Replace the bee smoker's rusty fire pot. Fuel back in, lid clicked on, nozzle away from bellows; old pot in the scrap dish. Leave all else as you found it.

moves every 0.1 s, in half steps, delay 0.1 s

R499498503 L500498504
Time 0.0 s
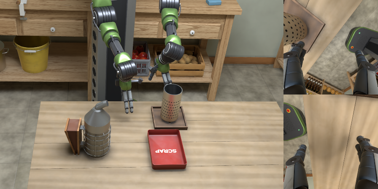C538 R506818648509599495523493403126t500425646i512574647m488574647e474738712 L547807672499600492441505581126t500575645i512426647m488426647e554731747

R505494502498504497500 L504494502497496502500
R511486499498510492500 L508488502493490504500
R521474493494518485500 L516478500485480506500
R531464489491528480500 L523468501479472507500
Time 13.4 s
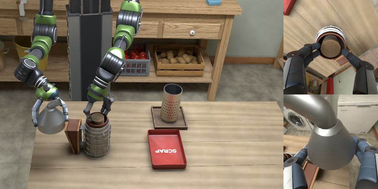C538 R432775559524553419404500471101t500441646i512559647m488559647e406752686 L476783579500600500428500430056t500537646i512464647m488464647e503725677

L502508503
hold
hold
hold
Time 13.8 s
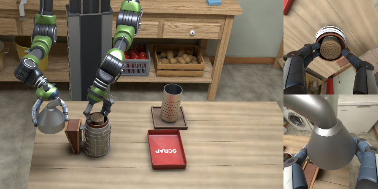C538 R432775559524553419404500471101t500441646i512559647m488559647e406752686 L476784579500600499428499430055t500537646i512464647m488464647e503725677

L503504505t500495500i500505500m500505500
L503502505
Lt500495500i500505500m500505500
Lt500499500i500501500m500501500
Lt500494499i500504499m500504499
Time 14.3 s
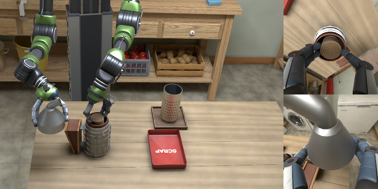C538 R432775559524553419404500471101t500441646i512559647m488559647e406752686 L476784579500600499428499430051t500536646i512467647m488467647e503725677

Lt500488497i500508498m500508498
Lt500485497i500510498m500510498
L502496503m500510498
L502486503i500511498m500511498
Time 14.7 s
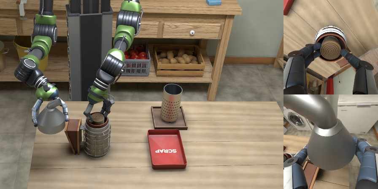C538 R432775559524553419404500471101t500441646i512559647m488559647e406752686 L476785579500600500428500430049t500534645i512468647m488467647e503725677

L502470503
L502442503
L500414504
L500388504
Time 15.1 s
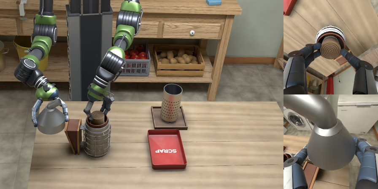C538 R432775559524553419404500471101t500441646i512559647m488559647e406752686 L476781579500600500428500430048t500533645i512468647m488467647e503725677

L500370504
L502358503
L503354505
L508356507
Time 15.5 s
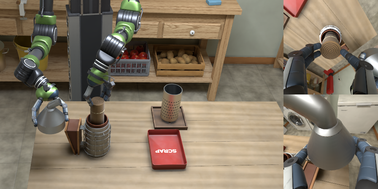C538 R432775559525553419404500471101t500441646i512559647m488559647e406752686 L476763579500600499428500430048t500533645i512468647m488467647e503724676

L516364512500498500500
L536388528500492500500
L561418546500484500500
L587454564503478501500
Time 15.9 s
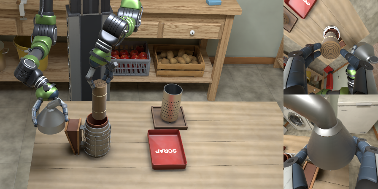C538 R432775559525553419404500471101t500441646i512559647m488559647e406752686 L479740581500600499430499429048t500533645i512468647m488467647e503719673

L605478576503474501500
L618492583503470501500
L622500585502470499500
L623502587502468499500
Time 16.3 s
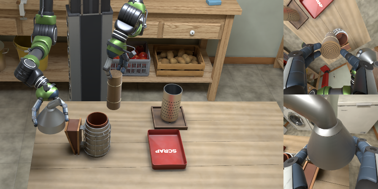C538 R432775559525553419404500471101t500441646i512559647m488559647e406752686 L495736592499600500441499420048t500533645i512468647m488467647e509727678

L621504588502470499500
L621504588500470500500
L623504587500470500500
L623502587502468499500
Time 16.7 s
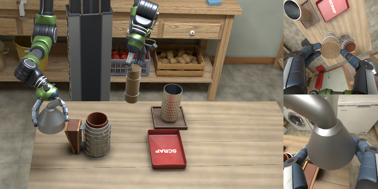C538 R432775559525553419404500471101t500441646i512559647m488559647e406752686 L514736605500600499455499411048t500533645i512468647m488467647e517735686

L623502587502468499500
L623502587502468499500
L622502585502470499500
L620502586502470499500
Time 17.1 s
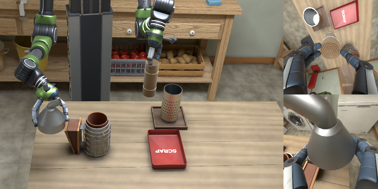C538 R432775559525553419404500471101t500441646i512559647m488559647e406752686 L533737618500600499471499404048t500533645i512468647m488467647e525741695

L619502584502470499500
L614504583502470499500
L605508576500472500500
L579518559500480500500
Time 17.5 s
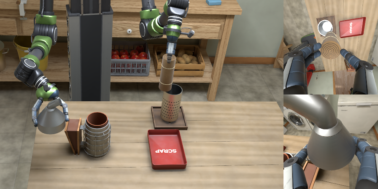C538 R432775559525553419404500471101t500441646i512559647m488559647e406752686 L551737631500600500487500401048t500533645i512468647m488467647e532745702

L552526539500486500500
L525522520
L510514510
hold
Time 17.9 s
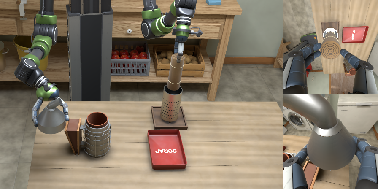C538 R433775559524553419404500471101t500441646i512559647m488559647e406752686 L560741637499600500494500400048t500533645i512468647m488467647e535747708

hold
hold
hold
L497516502501500497500
L494538501
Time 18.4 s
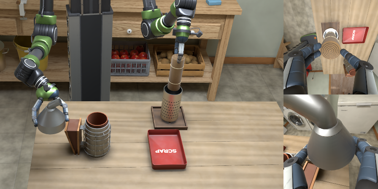C538 R432775559524553419404500471101t500441646i512559647m488559647e406752686 L560741637500600500495500400048t500533645i512468647m488467647e535748709

L494572501
L497598502
L499616503
L499626503
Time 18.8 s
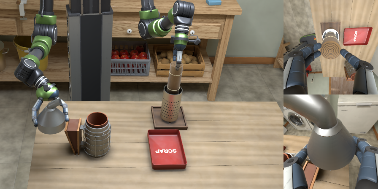C538 R432775559524553419404500471101t500441646i512559647m488559647e406752686 L560753637501600500495500400048t500533645i512468647m488467647e532750714

L500628504
L500622504
L499602503
L499580503
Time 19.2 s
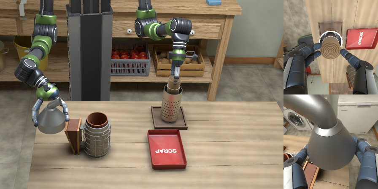C538 R433775559524553419404500471101t500441646i512559647m488559647e406752686 L560773637501600501495501400048t500533645i512468647m488467647e527754723

L499560503
L498544504
L498528504
L499512503
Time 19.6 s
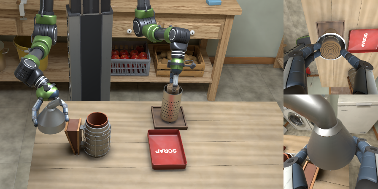C538 R432775559524553419404500471101t500441646i512559647m488559647e406752686 L560783637501600500495501400048t500533645i512468647m488467647e525756728

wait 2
L499498503t500491498i500508498m500509498
L499494503t500497500i500503500m500503500
L501486502t500501500i500499500m500499500
L501476502t500502500i500498500m500498500
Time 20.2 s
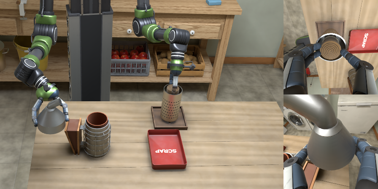C538 R432775559524553419404500471101t500441646i512559647m488559647e406752686 L560784637501600500495500400049t500534645i512468647m488467647e524756728

L501472502t500503500i500496500m500496500
L499472503t500502500i500496500
L499480503t500502500
hold
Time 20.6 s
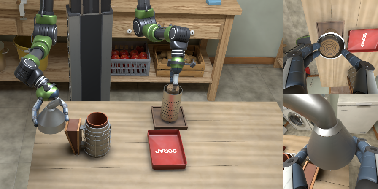C538 R432775559524553419404500471101t500441646i512559647m488559647e406752686 L560780637501600500495500400055t500537645i512465647m488464647e525756727

hold
hold
hold
L498478501t500509501i500492500m500492500
L491460496500502500500t500517501i500483500m500483500
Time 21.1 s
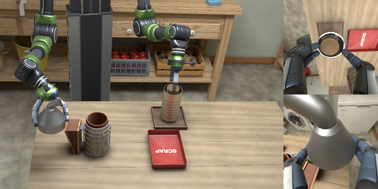C538 R432775559524553419404500471101t500441646i512559647m488559647e406752686 L560779637501600500495500400057t500537645i512463647m488463647e525756727

L471450482500508500500t500524500i500476500m500476500
L446456466500514500500t500519500i500480500m500480500
L419472447500522500500t500512499m500488499
L398486434500526500500
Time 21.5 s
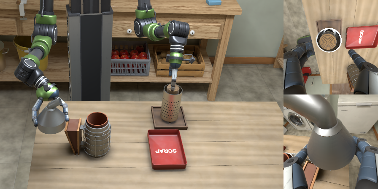C538 R433775559524553419404500471101t500441646i512559647m488559647e406752686 L556773635501600500492500400100t500559646i512442647m488442647e526755723

L386498424500528500500
L380502421500530500500
L380504421498530501500
L380504421498532501500
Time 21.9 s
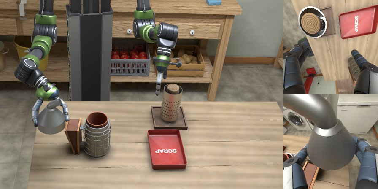C538 R432775559524553419404500471101t500441646i512559647m488559647e406752686 L540771623501600500477501403110t500564645i512437647m488437647e523752716

L380504421499532503500
L379502419498532501500
L380504421498530501500
L379504419498530501500
